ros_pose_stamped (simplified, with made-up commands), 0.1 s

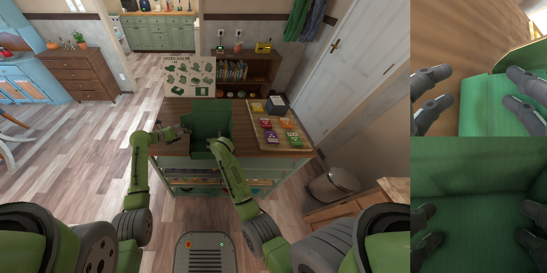R 599 -72 929, 68 -1 -73, -1 -100 0, 88, tips 18 -52 147, 18 52 146, -18 52 147, -18 -51 147. L 617 131 997, 64 -53 -55, 2 -71 71, 56, tips 18 36 146, 18 -36 146, -18 -35 147, -18 36 146. Base. Head 0 50. Camera 107 0 1574, 64 0 -77, 0 -100 0
right_pose: {position: {x: 0.5991, y: -0.0718, z: 0.9292}, orientation: {x: 0.931, y: -0.005, z: 0.365, w: 0.002}}
right_gripper: {position: 0.0878}
right_thumb: {thumb_x: 0.0184, thumb_y: -0.0521, thumb_z: 0.1467}
right_index: {index_x: 0.0184, index_y: 0.0517, index_z: 0.1465}
right_middle: {middle_x: -0.0184, middle_y: 0.0515, middle_z: 0.1467}
right_ring: {ring_x: -0.0184, ring_y: -0.0514, ring_z: 0.1467}
left_pose: {position: {x: 0.6166, y: 0.1314, z: 0.9970}, orientation: {x: 0.870, y: 0.137, z: 0.313, w: 0.356}}
left_gripper: {position: 0.0562}
left_thumb: {thumb_x: 0.0183, thumb_y: 0.0364, thumb_z: 0.1465}
left_index: {index_x: 0.0184, index_y: -0.0357, index_z: 0.1464}
left_middle: {middle_x: -0.0184, middle_y: -0.0355, middle_z: 0.1466}
left_ring: {ring_x: -0.0184, ring_y: 0.0356, ring_z: 0.1463}
base: {forward: 0.0000, left: 0.0000, turn_left: 0.000}
head: {pan: 0.001, tilt: 0.874}

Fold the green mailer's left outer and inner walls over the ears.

right_pose: {position: {x: 0.5971, y: -0.0726, z: 0.9173}, orientation: {x: 0.934, y: -0.004, z: 0.358, w: 0.004}}
right_gripper: {position: 0.0877}
right_thumb: {thumb_x: 0.0184, thumb_y: -0.0519, thumb_z: 0.1468}
right_middle: {middle_x: -0.0184, middle_y: 0.0498, middle_z: 0.1474}
right_ring: {ring_x: -0.0184, ring_y: -0.0606, ring_z: 0.1459}
left_pose: {position: {x: 0.6185, y: 0.0945, z: 0.9945}, orientation: {x: 0.869, y: 0.138, z: 0.314, w: 0.356}}
left_gripper: {position: 0.0564}
left_thumb: {thumb_x: 0.0183, thumb_y: 0.0359, thumb_z: 0.1461}
left_index: {index_x: 0.0184, index_y: -0.0356, index_z: 0.1465}
left_middle: {middle_x: -0.0184, middle_y: -0.0358, middle_z: 0.1466}
left_ring: {ring_x: -0.0184, ring_y: 0.0374, ring_z: 0.1473}
head: {pan: 0.003, tilt: 0.874}
